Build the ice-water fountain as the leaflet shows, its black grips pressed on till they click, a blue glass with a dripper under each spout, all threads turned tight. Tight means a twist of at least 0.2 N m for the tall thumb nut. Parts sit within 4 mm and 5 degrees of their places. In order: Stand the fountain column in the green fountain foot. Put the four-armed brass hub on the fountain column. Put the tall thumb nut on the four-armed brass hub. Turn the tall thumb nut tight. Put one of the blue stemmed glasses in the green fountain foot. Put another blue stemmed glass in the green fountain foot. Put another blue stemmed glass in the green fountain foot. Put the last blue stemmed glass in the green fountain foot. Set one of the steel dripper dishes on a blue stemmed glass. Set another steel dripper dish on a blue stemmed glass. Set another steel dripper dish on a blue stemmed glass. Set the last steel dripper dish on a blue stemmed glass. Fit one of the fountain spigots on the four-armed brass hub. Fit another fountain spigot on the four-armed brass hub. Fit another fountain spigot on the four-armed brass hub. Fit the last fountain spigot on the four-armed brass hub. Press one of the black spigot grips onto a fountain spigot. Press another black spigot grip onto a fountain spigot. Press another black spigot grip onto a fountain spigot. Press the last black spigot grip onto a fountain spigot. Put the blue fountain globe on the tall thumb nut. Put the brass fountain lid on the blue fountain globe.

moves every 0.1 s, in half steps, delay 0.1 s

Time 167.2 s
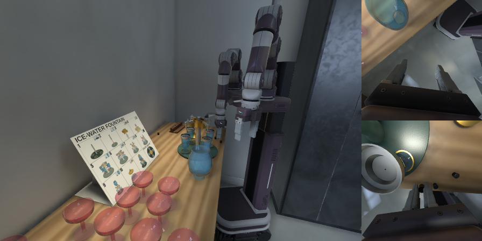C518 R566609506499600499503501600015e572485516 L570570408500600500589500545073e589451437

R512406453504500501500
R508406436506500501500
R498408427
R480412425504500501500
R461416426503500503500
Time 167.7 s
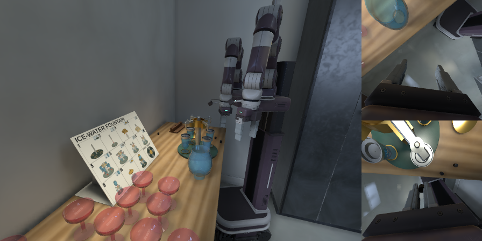C518 R567584490498600502503498600015e581466518 L570570408500600500589500545073e589451437

R444422436503500503500
R430432449
R425446460501500502500
R427464471
R440482477501500502500
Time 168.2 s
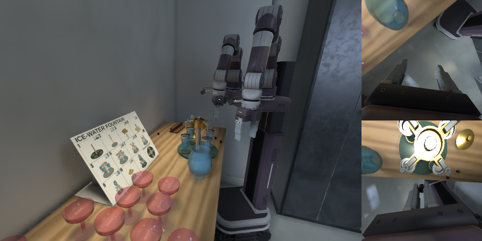C518 R550566476496600505503495600015e577461518 L570570408500600500589500545073e589451437

R456498479
R473504485
hold
R500500500
hold
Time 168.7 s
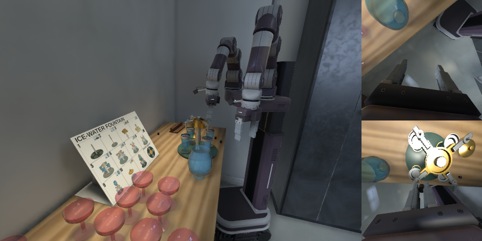C518 R541565471495600506503495600015e572466516 L570570408500600500589500545073e589451437

hold
R493502494
R487508486
R488512489
R495514497
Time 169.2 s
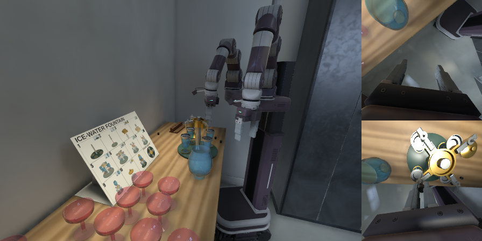C518 R539567469496600506503494600015e571468514 L570570408500600500589500545073e589451437

R500514502
R501514504
hold
hold
hold
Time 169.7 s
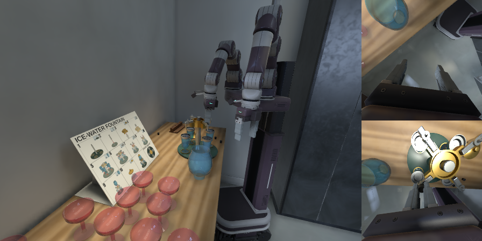C518 R538570469495600506503495600015e570471513 L570570408500600500589500545073e589451437

hold
R503504503
R501508502
R501512502
R501516504
R501516504
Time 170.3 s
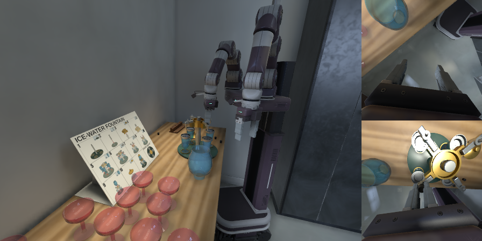C518 R538571469495600505503495600015e570471513 L570569408500600500589501545073e589451437

hold
R501508502
R503502503
R503496503
R503492503
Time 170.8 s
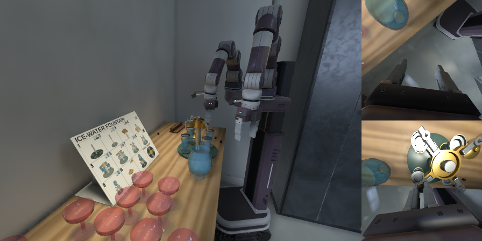C518 R538570469495600506503495600015e570471513 L570570408500600500589500545073e589451437

hold
hold
hold
hold
R502502500
R501508502
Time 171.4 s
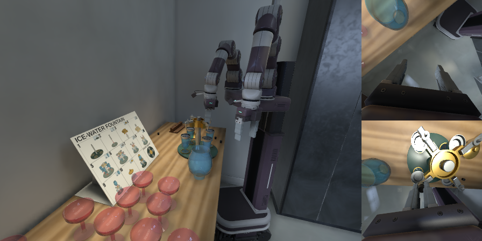C518 R538570469495600506503495600015e570470513 L570570408500600500589500545073e589451437

hold
hold
R501504502500500500516
hold
hold
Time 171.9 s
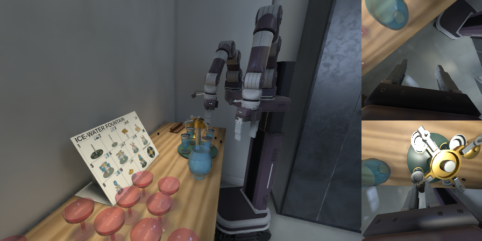C518 R538571469495600506503494600031e570471513 L570570408500600500589500545073e589451437

hold
R503494503
R504478501
R501460502
R499444512500508500500
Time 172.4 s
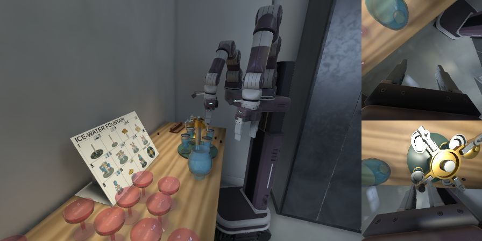C518 R539569469495600506503495600031e570470513 L570570408500600500589500545073e589451437

R495438528498518501500
R484444556497534503500
R473458582499550504500
R470480602500564502500
R470498610501572502500
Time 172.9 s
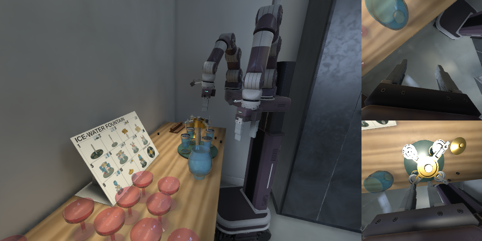C518 R535555480494600505528497596031e571458524 L570570408500600500589500545073e589451437

R478518610501580502500
R489532609501584502500
R504546600503586503500
R517556589503586503500
R535566575505586503500
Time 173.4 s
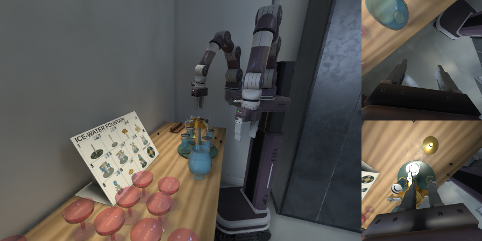C518 R530562509498600508586498550031e567454536 L570570408500600500589500545073e589451437

R551570560508586502500
R563572543508584500500
R574574527510584501500
R581572514513584497500
R588572504514582493500
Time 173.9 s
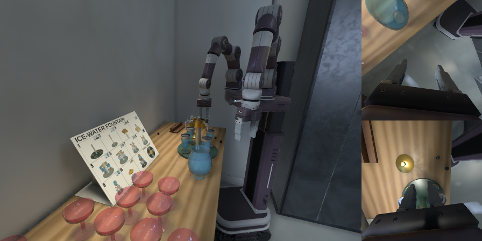C518 R544582522505599514596499471031e564462534 L570570408500600500589500545073e589451436

R590572494513578491500
R590570488511572488500
R583566482509562488500
R573564481507550489500
R551560484504532493500
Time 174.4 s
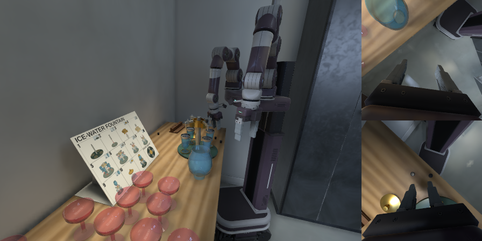C518 R568602520525596516554500416031e563479522 L570570408500600500589500545073e589451437

R532556489500518494500
R516546494
R505534497
R500518498
hold
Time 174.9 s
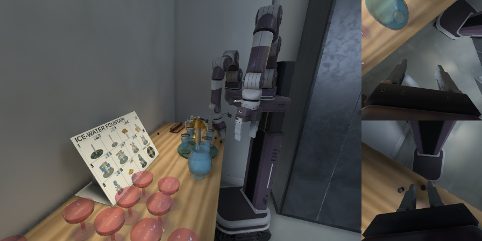C518 R576617517532594514539500408031e564494517 L570570408500600500589500545073e589451437

hold
hold
R500500502500500500509
hold
hold
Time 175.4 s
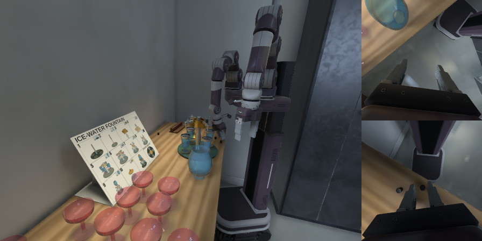C518 R576617517532594513539500408040e563495517 L570570408500600500589500545073e589451437

hold
R502500500
R502514500
R502530500
R501534502500502500500
R501530502
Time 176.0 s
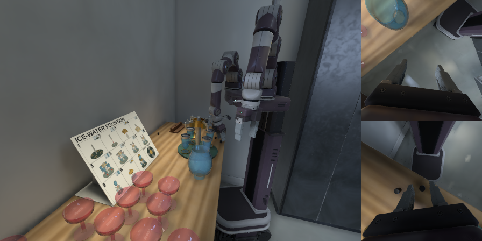C518 R576621517532594514539500408040e563498516 L570570408500600500589500545073e589451437

R501518502
hold
hold
R502498500500500502460
hold
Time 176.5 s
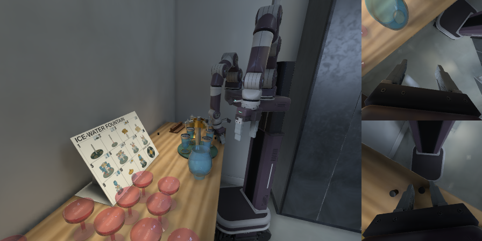C518 R576625517532594513539500408040e563502516 L570570408500600500589500545073e589451437

R501500502
hold
R501496502
R501482502
R501464502
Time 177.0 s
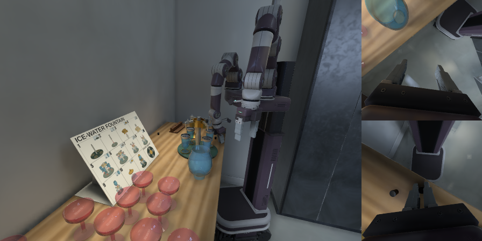C518 R576624517531594513539500408015e563502516 L570570408500600500589500545073e589451437

R500448502
R497440505500496498500
R484432513500482498500
R470422519502466500500
R457414522504450501500
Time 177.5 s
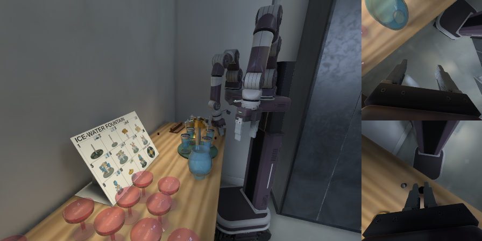C518 R573609518530594515547499412015e563488519 L570570408500600500589500545073e589451437

R445410521506436501500
R440408516505426503500
R440406508505420505500
R449406489505418505500
R458408471505416505500
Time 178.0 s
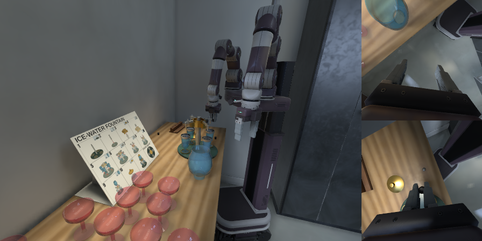C518 R558583522511594531591503458015e568467524 L570570408500600500589500545073e589451437

R470414449503418505500
R481424429501422504500
R494442418501432504500
R501462416501444502500
R498484425500458502500
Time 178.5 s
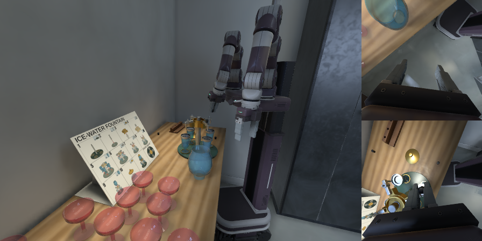C518 R553564504484594531596507527015e580455525 L570570408500600500589500545073e589451437

R492502442498472501500
R484512473498484501500
R479516503
R485510511
hold
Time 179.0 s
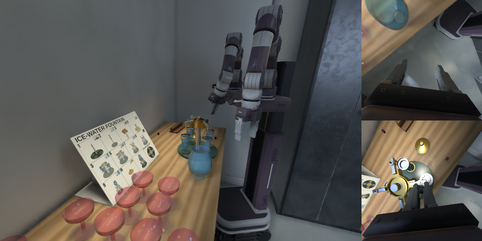C518 R549565495478594527589508545015e581459520 L570570408500600500589500545073e589451437

hold
hold
R494502509
R487508517
R490512514
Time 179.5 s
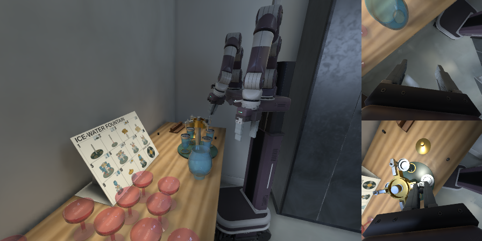C518 R548566496477594527589508545015e580459520 L570570408500600500589500545073e589451437

R496512507
R499514504
R500514502
hold
hold
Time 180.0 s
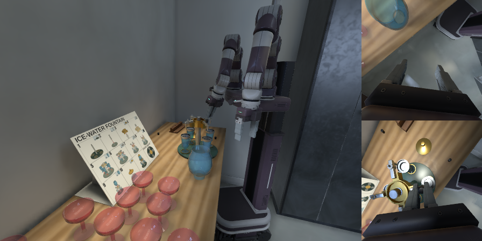C518 R546570497477594527589508544015e578461519 L570570408500600500589500545073e589451437

hold
R501504502
R502508500
R502510500
R500512502
R500512502
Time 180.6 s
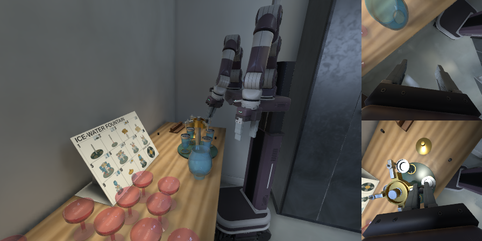C518 R546571497477593527589509544015e578462518 L570569408500600500589500545073e589451437

hold
R501504502
R501498502499500498500
R501494502
R503490503
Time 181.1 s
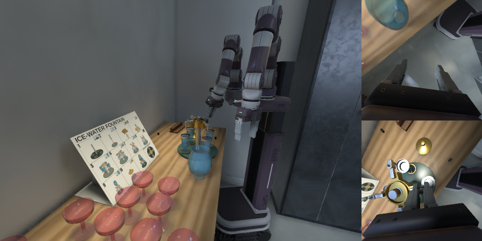C518 R546571497478594527589508544015e578462519 L570570408500600500589500545073e589451437

R503490503
hold
hold
hold
R501504502
R501508502
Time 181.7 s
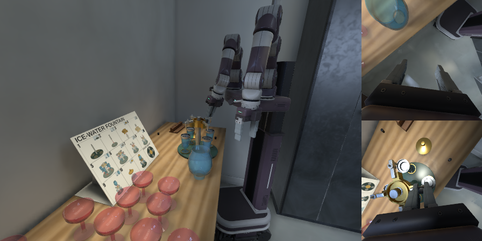C518 R546570497478594527589508544015e578461519 L570570408500600500589500545073e589451437

R501506502
hold
hold
R501500502500500500516 L501498502500500500467
hold
hold
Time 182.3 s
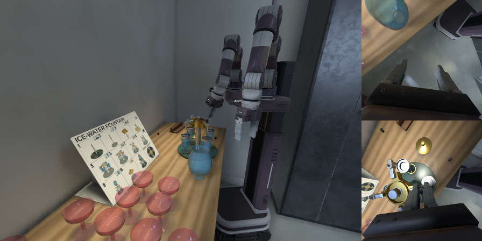C518 R546571497477594527589509544019e578462519 L570570408500600500589500545062e589451437

hold
R504488501
R509472496
R510462509500502500500 L499492510
R509464537498508500500 L497482526500502500500
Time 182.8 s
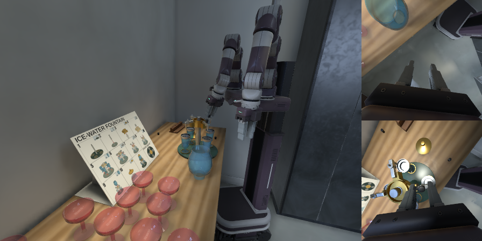C518 R547568496478594527589509544031e579460520 L570570408500600500589500545040e589451437

R507474570497518497500 L494470548500508500500
R505486596497526497500 L487464567502518500500
R503494610495534497500 L481462582504526501500
R502498614493542496500 L476462595504532501500
R502500614493546496500 L472468604506540501500
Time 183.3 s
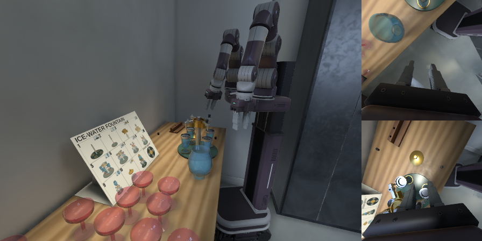C518 R548563516485595527596508526031e579451533 L567562422500600501594500533040e590444448

R504502614493550496500 L468476610508544502500
R502504614492552498500 L468484611508546500500
R500506614492554498500 L469492614508550500500
R500506614490558499500 L471500614508554500500
R501506612491558502500 L473506615508556500500
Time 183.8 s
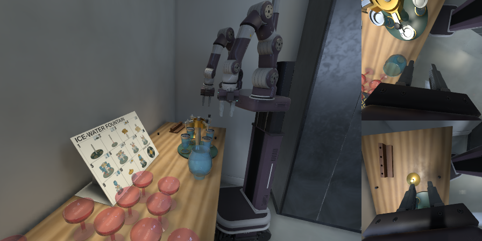C518 R548564547500598521598505479031e575446551 L559557451501600504600499492040e590439464

R499506611491556504500 L479516614511556499500
R499506611493556504500 L484524613511556497500
R497506611493556504500 L489532611509558496500
R495506610495554505500 L493538610509558498500
R494506612497552505500 L500546607509556496500
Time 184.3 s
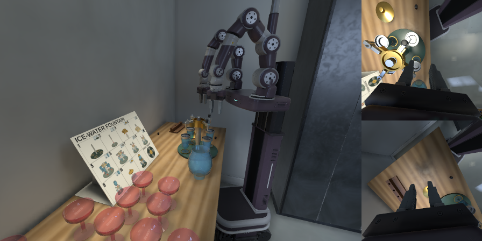C518 R547566578506600508573501431031e571445571 L553562482508599508581498442040e580443476

R494506614496550507500 L507552601507556496500
R495506610496544507500 L515558597507556496500
R494508604499536506500 L523576597508556494500
R493506593501530504500 L525570589506552493500
R497504578501524502500 L531572580505550495500
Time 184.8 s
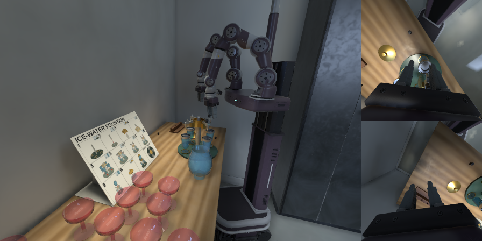C518 R545568608502600500537499407031e570448591 L555577509517598506540498408040e569456495

R499502560501516502500 L537576573505546495500
R501500544 L543580565503542495500
R501500529 L543580556503538497500
Re498504510 L542578548503532497500e515576555
L535572534503522497500
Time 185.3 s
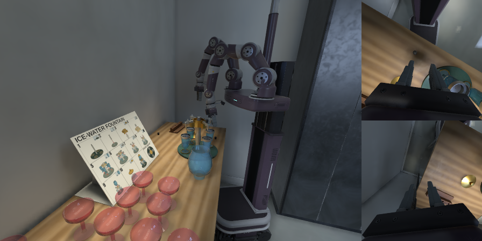C518 R545569623500600499525499403031e570451600 L565599529523597498499498400040e566476517

L524564520504512499500
R500498498 L512554509504506501500
L505542503
L502528499
L500512498
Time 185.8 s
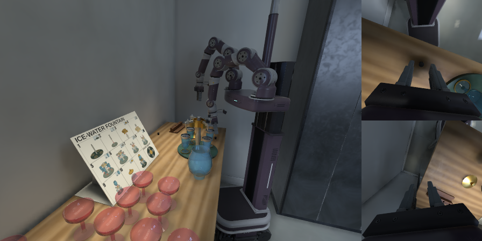C518 R544569623500600500525500403031e570451600 L571615534524597496487499401040e567492525

hold
hold
hold
hold
R503498497
R501498494 L501500496
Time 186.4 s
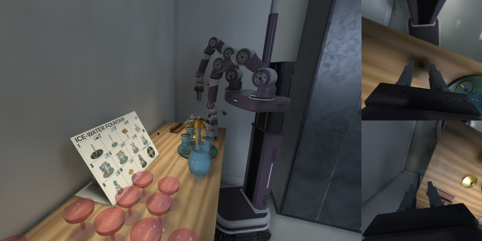C518 R544569623500600500525500403031e570452600 L570617534524597497487500401040e567493525

hold
hold
hold
L502510499
L500524498
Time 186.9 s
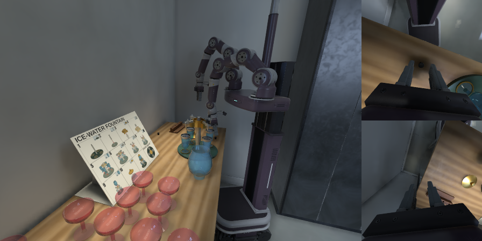C518 R544569623500600500525500403031e570451599 L570617534524597497487500401040e567493524

L500528498
L500526498
L503524497
L502522499
L502512499
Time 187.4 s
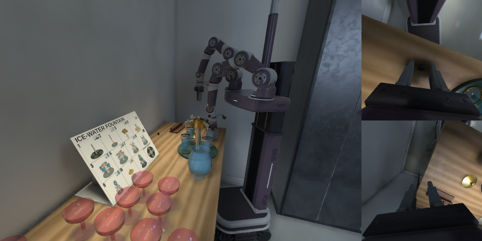C518 R544569623500600500525500403031e570451599 L570625534524597496487499401040e566500525

hold
hold
L502500499500500500460
hold
hold
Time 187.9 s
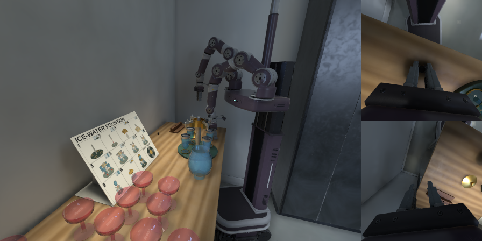C518 R544569623500600500525500403031e570451599 L570626534524597496487500401015e566502525

hold
L500496498
L499478496
L497460495
L485444492500508498500
L472434487499516498500
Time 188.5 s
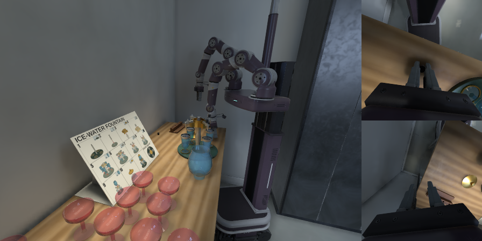C518 R544569623500600500525500403031e570451600 L570622533524597497487500401015e566498524

L457426481499526498500
L447420474499536498500
L438416470497544497500
L434414469494548499500
L432414468494550499500
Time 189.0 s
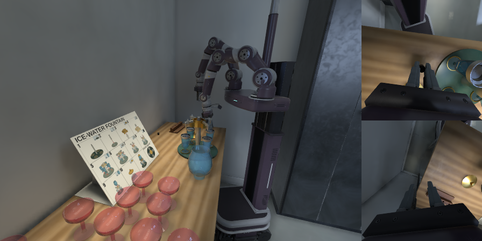C518 R544569623500600500525500403031e570451600 L557601528525596491460501408015e563481517

L430416466495552497500
L428416465494550499500
L428418465494548499500
L431424464494544499500
L435432463496536501500
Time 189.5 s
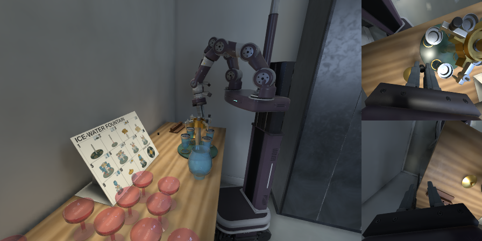C518 R544569623500600500525500403031e570451600 L538578519519596478423500436015e562468509

L445446463496526501500
Re506504493 L455462464496518499500e483480485
L468482465498510500500e479488486
L481498468e488498489
L493502480e496502493
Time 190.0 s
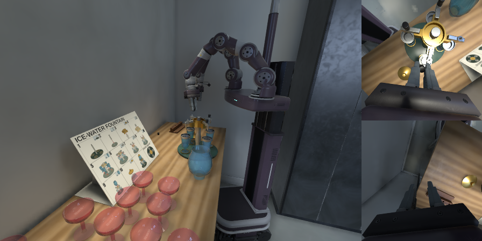C518 R544569623500600500525500403031e570452599 L524566510515595472411500454015e559463503

Le498502500
L502498499
hold
L501500496
L497504487
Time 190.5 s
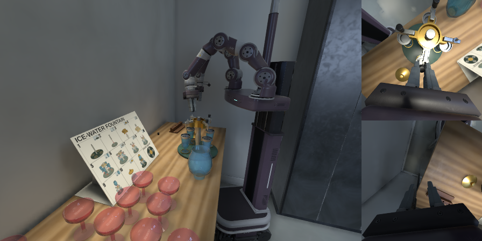C518 R544569623500600500525500403031e570452599 L522567508514595472411499455015e559463502

L495510480
L498512483
L501514490
L501514494
L503514497
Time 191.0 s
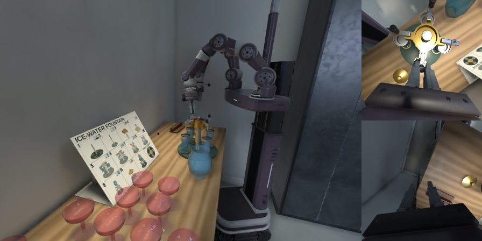C518 R544569623500600500525500403031e570452599 L521570504514595472411500455015e557465501

hold
L502502499
hold
hold
L502502499
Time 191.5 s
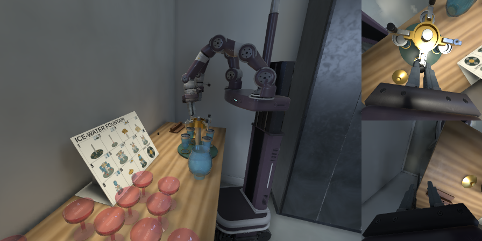C518 R544569623500600500525500403031e570452599 L521572504514595472411500455015e556466501

L502508499
L503512497
L503514497
L503516497
L503512497
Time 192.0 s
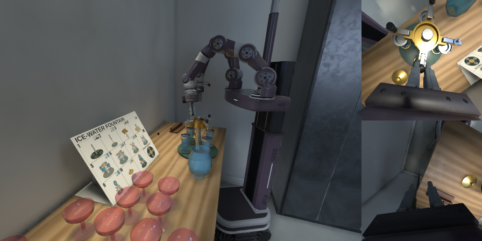C518 R545569623500600500525500403031e570452599 L521572504514595471411499455015e556467502

L503506497
L503500497
L502496499
L502492499
L502490499
